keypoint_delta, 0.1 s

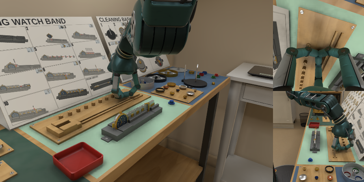R -40 286 703, 0 100 0, 61 0 -79, 0, tips 0 -8 136, 6 4 136, -8 5 137. Base. Camera 295, 1 35 94, 100 -3 0

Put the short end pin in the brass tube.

R506499508500500506501500496t500502499i499499499m503498498 B500500500
